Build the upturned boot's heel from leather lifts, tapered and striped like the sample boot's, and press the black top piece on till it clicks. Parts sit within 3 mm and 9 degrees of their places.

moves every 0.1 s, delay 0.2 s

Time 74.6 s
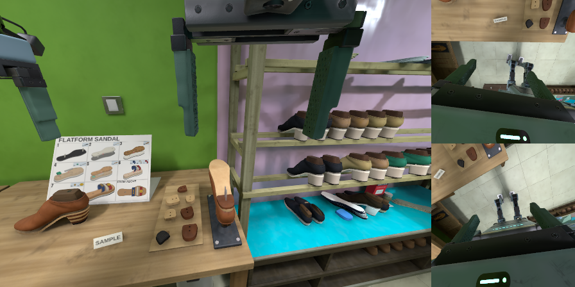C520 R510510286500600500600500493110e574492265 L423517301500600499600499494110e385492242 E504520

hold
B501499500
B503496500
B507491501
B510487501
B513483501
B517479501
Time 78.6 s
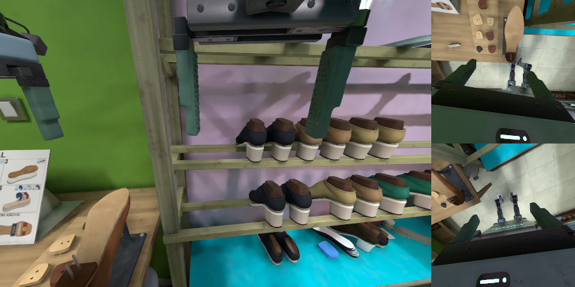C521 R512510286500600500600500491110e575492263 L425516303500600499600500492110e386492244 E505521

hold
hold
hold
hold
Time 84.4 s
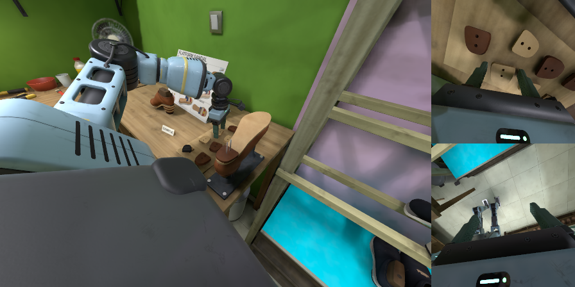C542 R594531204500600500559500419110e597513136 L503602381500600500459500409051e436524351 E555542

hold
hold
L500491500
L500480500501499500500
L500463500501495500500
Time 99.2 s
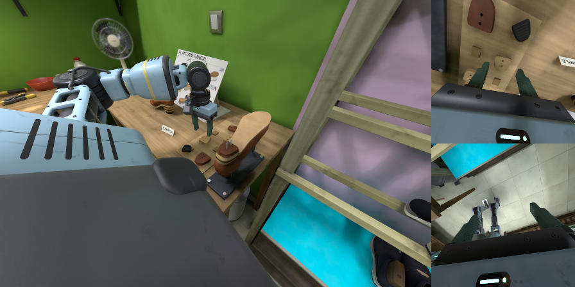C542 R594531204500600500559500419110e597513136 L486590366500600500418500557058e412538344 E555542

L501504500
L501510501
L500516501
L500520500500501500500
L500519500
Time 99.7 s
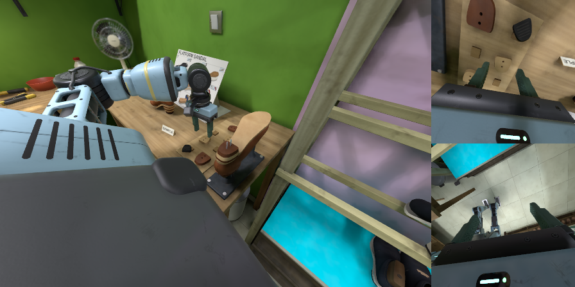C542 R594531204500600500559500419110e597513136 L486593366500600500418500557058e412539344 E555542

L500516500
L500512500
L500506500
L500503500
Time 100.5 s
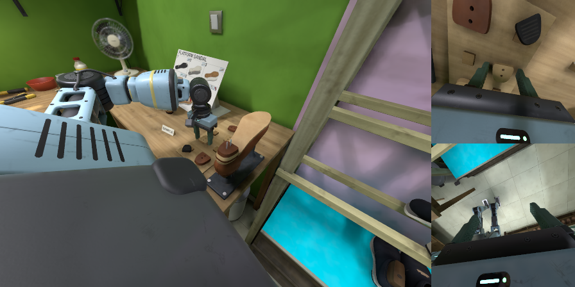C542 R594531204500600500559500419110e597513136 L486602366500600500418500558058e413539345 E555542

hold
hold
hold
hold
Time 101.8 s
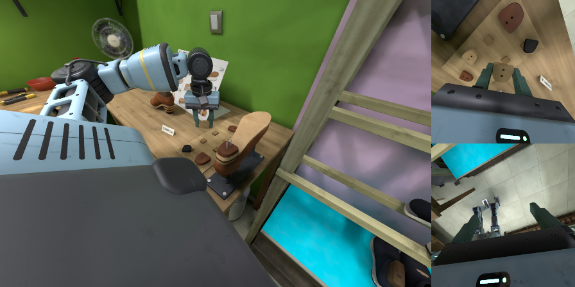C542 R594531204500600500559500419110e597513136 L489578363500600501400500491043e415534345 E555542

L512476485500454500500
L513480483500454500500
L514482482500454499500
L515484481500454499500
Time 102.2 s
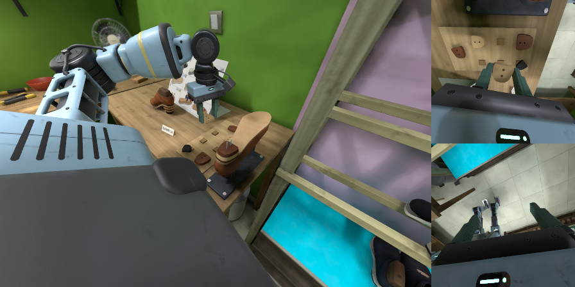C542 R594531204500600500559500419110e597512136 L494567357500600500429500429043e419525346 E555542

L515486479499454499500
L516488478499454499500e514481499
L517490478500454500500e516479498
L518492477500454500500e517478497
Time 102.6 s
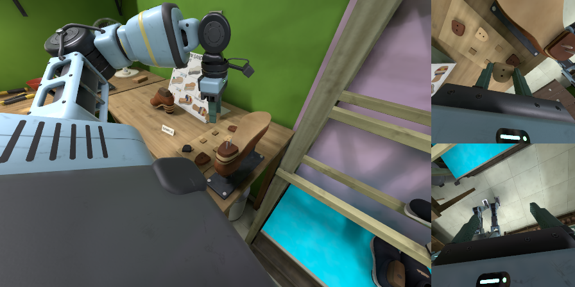C542 R594531204500600500559500419110e597513136 L500561348500600500491500400043e424516345 E555542

L518494476499455499500
L521495472499456499500
L523496469500460499500
L521497473500475500500
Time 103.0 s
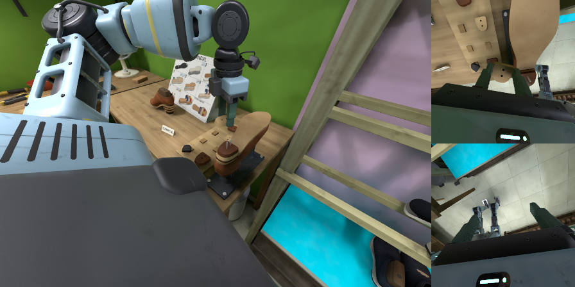C542 R594531204500600500559500419110e597513136 L509558337500600500556500417043e433506343 E555542

L515499481500489500500
L508500491
hold
L500500500499500499500
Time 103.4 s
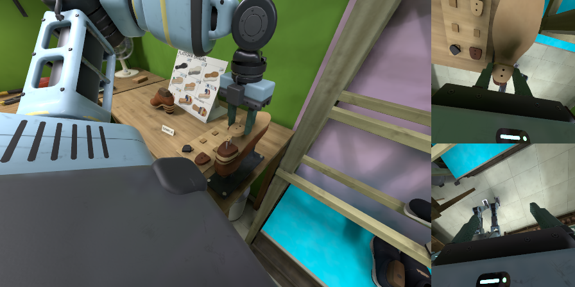C542 R594531204500600500559500419110e597513136 L516557329499600501574501433043e440498340 E555542

hold
L499500499
L494500494
L488500488
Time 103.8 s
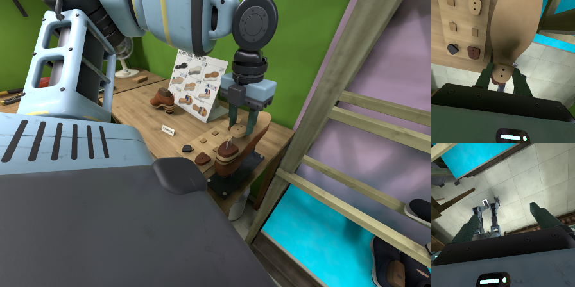C542 R594531204500600500559500419110e597513136 L516557328500600500574500433043e440498341 E555542

L485501485500499500500
L485502485
L490503489
L495503494
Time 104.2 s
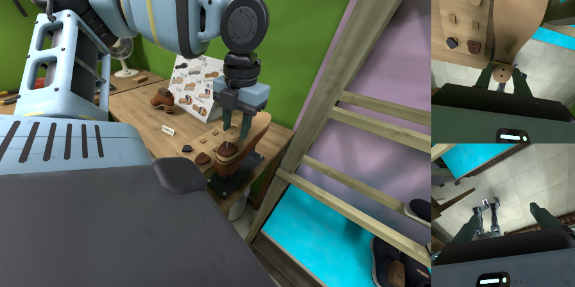C542 R594531204500600500559500419110e597513136 L510558322501600500575500433043e436499340 E555542

L498504498
L500504500
L500505500
L500505500
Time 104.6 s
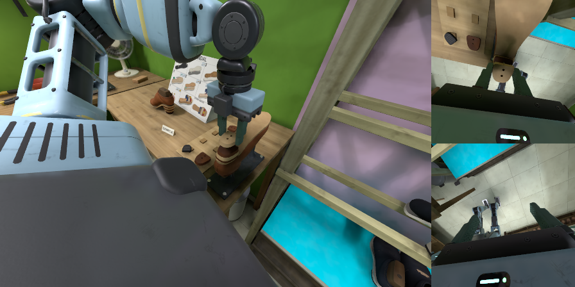C542 R594531204500600500559500419110e597513136 L509560321500600500575500433043e435499340 E555542

L500503500
hold
hold
L500504500
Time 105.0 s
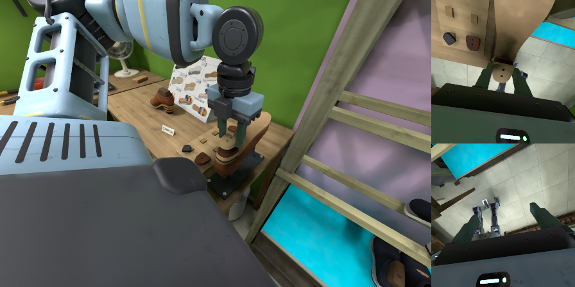C542 R594531204500600500559500419110e597513136 L509561321500600500575500433043e435500340 E555542

L500508500
L500510500
L500509500
L500506500
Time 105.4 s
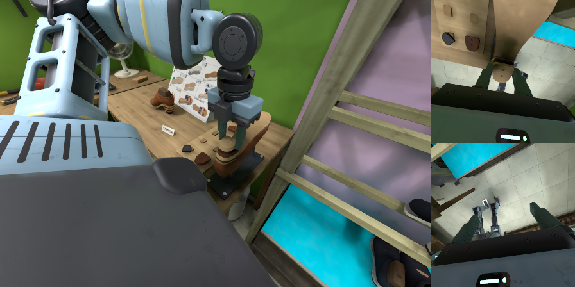C542 R594531204500600500559500419110e597513136 L509564321500600500575500433043e435500341 E555542

L500503500500500500511e502504502
hold
hold
hold
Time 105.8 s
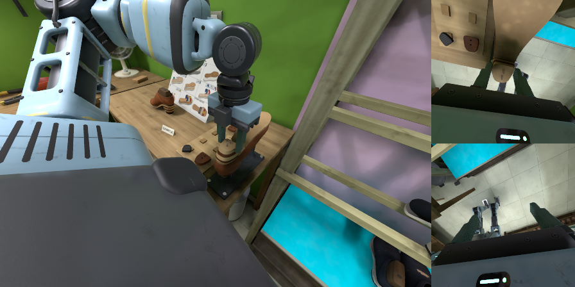C542 R594531204500600500559500419110e597513136 L509565321500600500575500433054e436502342 E555542

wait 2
L500492500
L500484502
L502481511500502500500
L504483523500506501500
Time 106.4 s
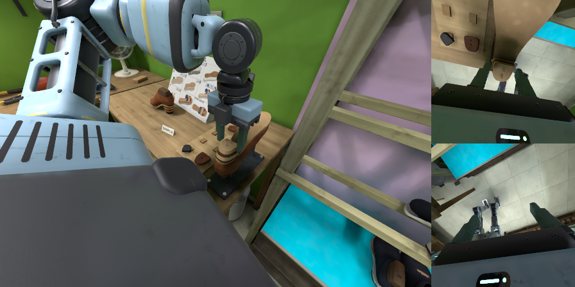C542 R594531204500600500559500419110e597513136 L509562321500600500575500433054e435501341 E555542

L508489541500514500500
L510496556500522500500
L511500563501528500500
L511500564501532500500
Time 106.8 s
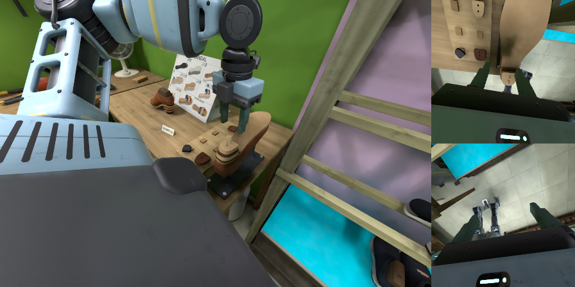C542 R594531204500600500559500419110e597513136 L512557338500600499560499420054e435503343 E555542

L511500564501533500500
L512501564501533500500
L511507561501532500500
L510517556501532500500
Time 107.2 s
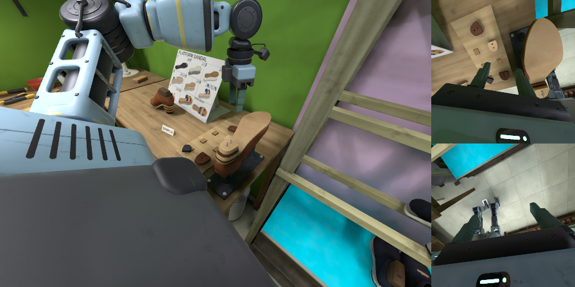C542 R594531204500600500559500419110e597513136 L516557366500600499516499401054e442507346 E555542

L508534544501532500500
L507549532502531500500
L504557520502525500500
L502555511501518500500
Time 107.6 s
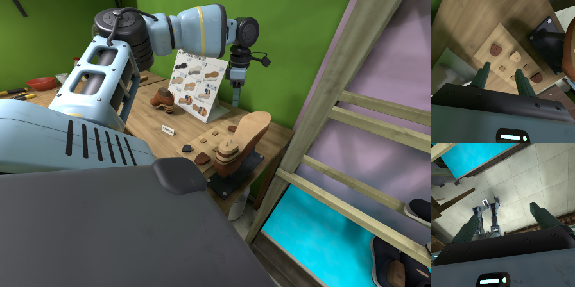C542 R594531204500600500559500419110e597513136 L519574386500600500464500407054e451514349 E555542

L501542504500510500500
L501526501
L501512500
hold
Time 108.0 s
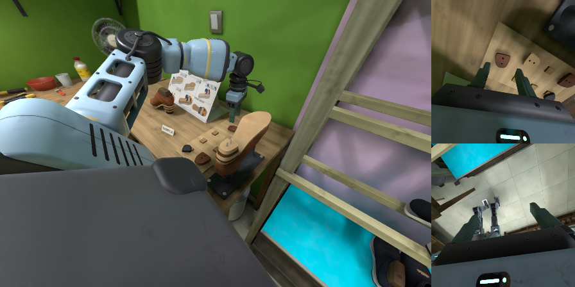C542 R594531204500600500559500419110e597513136 L519590388499600500453499412054e453521352 E555542

hold
L500507500
L500514500
L500519500
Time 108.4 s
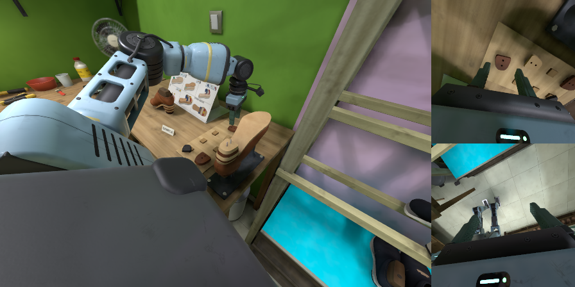C542 R594531204500600500559500419110e597513136 L519591388500600500453500412054e454521352 E555542

L500519500
L500518500
L500515500
L501509500
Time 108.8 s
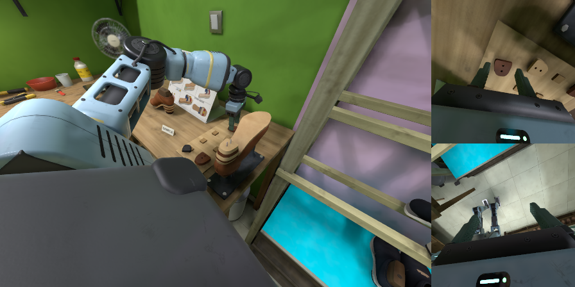C542 R594531204500600500559500419110e597513136 L519599388499600500453500412054e455524353 E555542

L500505500
hold
hold
L500499500500500499474
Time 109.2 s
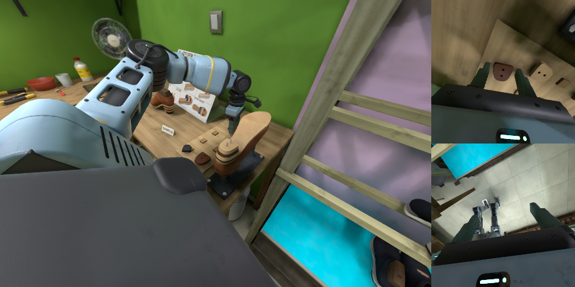C542 R594531204500600500559500419110e597513136 L519602388499600500453500412054e455525353 E555542

hold
hold
L501500500
hold
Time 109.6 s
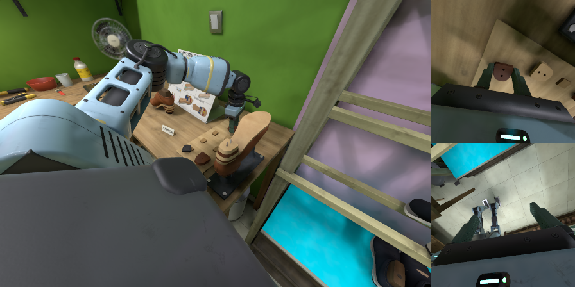C542 R594531204500600500559500419110e597513136 L519602388500600500453500412039e454525353 E555542

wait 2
L499492500
L499482500e496495499
L500466499500496500500e495490498
L500453496500490501500e494485496
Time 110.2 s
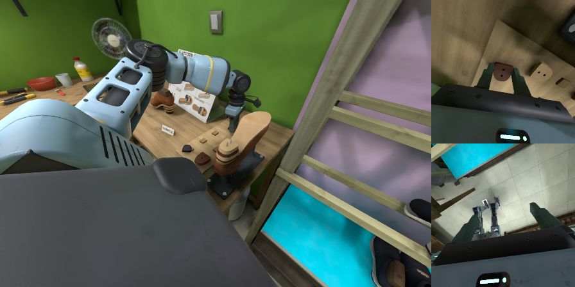C542 R594531204500600500559500419110e597513136 L519598388501600500453500412039e454524352 E555542

L499444490500481500500e493478494
L498443482500473500500e490476492
L497446471500468500500
L496453462500466500500
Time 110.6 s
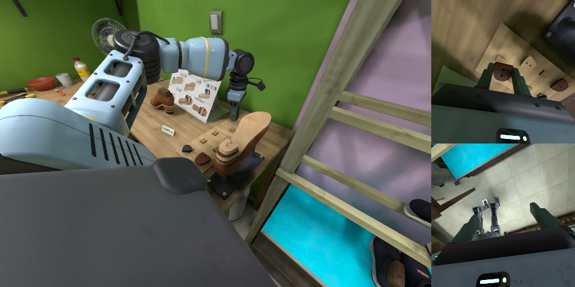C542 R594531204500600500559500419110e597513136 L519578385501600500473500404039e450515350 E555542

L496463453499466500500
L495471446499466500500
L495480442499466500500
L495486441499467500500
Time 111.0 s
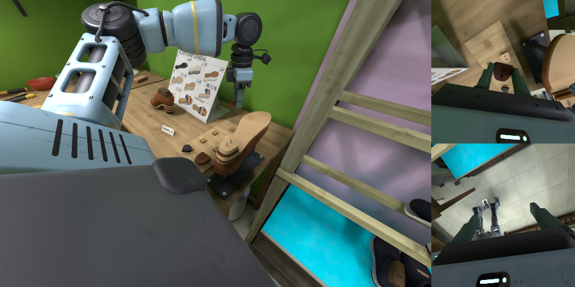C542 R594531204500600500559500419110e597512136 L518559367501600501523501403039e443506346 E555542

L495493444499471500500
L496498449499476500500
L497504458499483500500
L498509467499490500500e500497499
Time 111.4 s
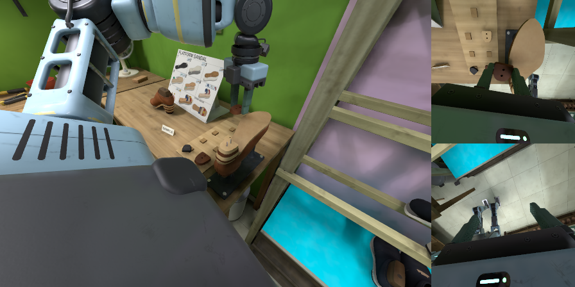C542 R594531204500600500559500419110e597512136 L516553340500600501567501426039e439500341 E555542

L498510475
L499509482499498500500
L499505490499499500500
hold
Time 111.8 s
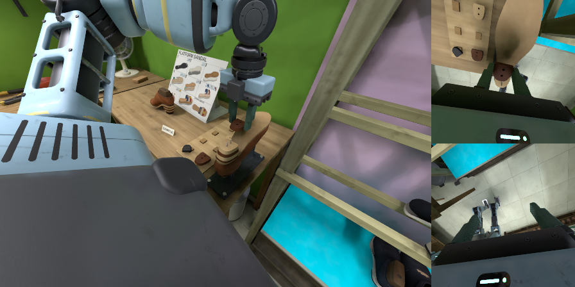C542 R594531204500600500559500419110e597513136 L515557329500600501574501432039e440498341 E555542

hold
hold
L495501494
L489501488500499500500
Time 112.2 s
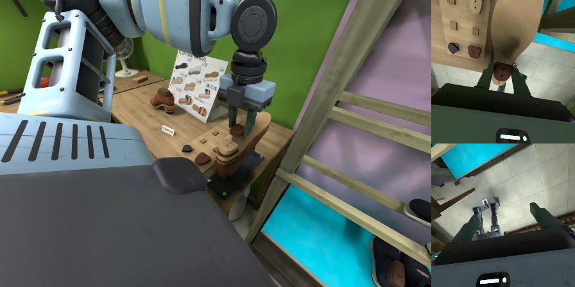C542 R594531204500600500559500419110e597513136 L515557328500600500574500433039e440499341 E555542

L486501486
L486502486
L490502490
L495503495
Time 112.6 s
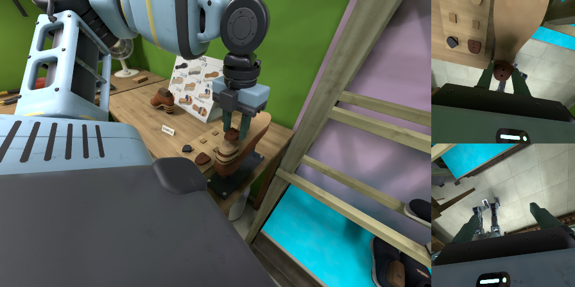C542 R594531204500600500559500419110e597513136 L510558322500600500575500434039e436499340 E555542

L498504498
L500504499500499500500
L500505500
L500505500
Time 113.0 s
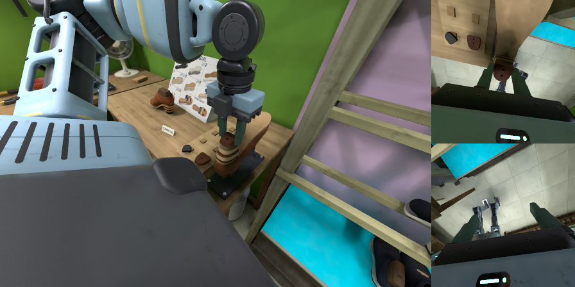C542 R594531204500600500559500419110e597513136 L509560320500600500575500434039e435500340 E555542

L500503500
hold
hold
L500504500
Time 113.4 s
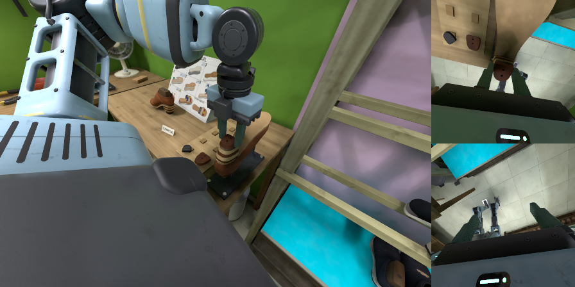C542 R594531204500600500559500419110e597513136 L509561320500600500575500434039e435500341 E555542

L500507500
L500506500
L500503500500500500511
hold
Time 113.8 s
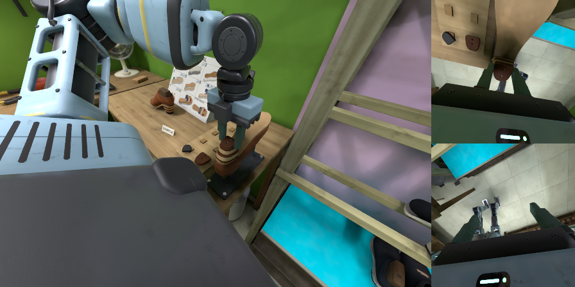C542 R594531204500600500559500419110e597513136 L509563320500600500575500434040e435501341 E555542

hold
hold
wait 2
L499492501
L496486503500501500500
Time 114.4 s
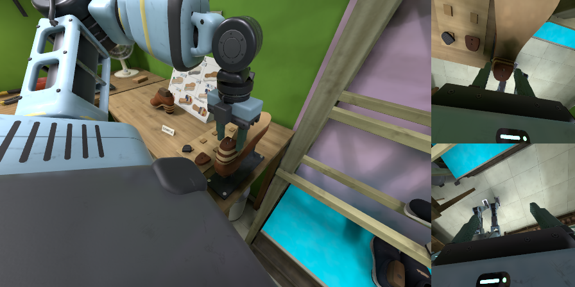C542 R594531204500600500559500419110e597513136 L509563320500600500575500434050e435501341 E555542

L485486513500504500500
L472489525500508500500
L460496535500516500500e459546508
L454504541500524501500e458561508
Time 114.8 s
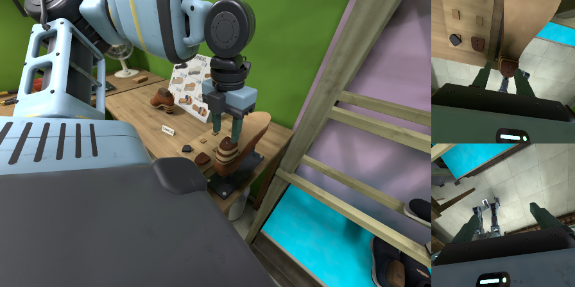C542 R594531204500600500559500419110e597513136 L502558326500600500571500429050e427506341 E555542

L452513543500527501500
L455519540500527501500
L466523530501523501500
L477524520501518501500
